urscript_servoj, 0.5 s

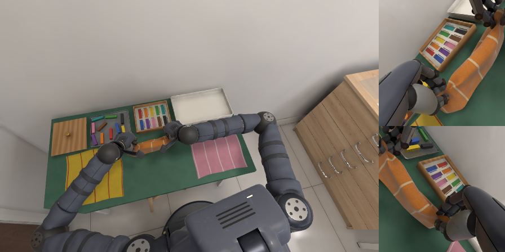R joints 85 18 -84 110 -128 83 -110, 495 52 83, 0 0 -100, 93 36 0, 1, tips 16 42 122, 20 58 125, 4 58 124, -13 54 122, -27 56 109. L joints 55 63 -49 123 64 -74 31, 498 231 78, 0 0 -100, -93 37 0, 0, tips 15 -42 122, 22 -57 125, 4 -58 125, -13 -54 122, -28 -55 110. Torso joints 533. Base. Camera 110 106 924, 45 -16 -88, -28 -96 3
servoj([1.4827, 0.3149, -1.4652, 1.9135, -2.2311, 1.4485, -1.9148]) # right
rq_move(253) # right
set_thumb([0.016, 0.042, 0.122]) # right
set_index([0.020, 0.058, 0.125]) # right
set_middle([0.004, 0.058, 0.124]) # right
set_ring([-0.013, 0.054, 0.122]) # right
set_little([-0.027, 0.056, 0.109]) # right
servoj([0.9664, 1.0996, -0.8539, 2.1412, 1.1093, -1.2892, 0.5459]) # left
rq_move(255) # left
set_thumb([0.015, -0.042, 0.122]) # left
set_index([0.022, -0.057, 0.125]) # left
set_middle([0.004, -0.058, 0.125]) # left
set_ring([-0.013, -0.054, 0.122]) # left
set_little([-0.028, -0.055, 0.110]) # left
set_torso([0.533])
set_base([0.000, 0.000, 0.0000])

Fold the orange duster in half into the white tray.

servoj([1.4882, 0.3152, -1.4649, 1.9842, -2.2301, 1.4928, -1.8588]) # right
set_thumb([0.017, 0.051, 0.119]) # right
set_index([0.020, 0.051, 0.123]) # right
set_middle([0.004, 0.056, 0.124]) # right
servoj([0.9476, 1.1397, -0.8433, 2.2017, 1.1147, -1.2852, 0.5764]) # left
rq_move(254) # left
set_thumb([0.016, -0.050, 0.119]) # left
set_index([0.021, -0.051, 0.123]) # left
set_middle([0.004, -0.056, 0.124]) # left
set_ring([-0.013, -0.053, 0.122]) # left
set_base([0.000, 0.000, -0.0002])
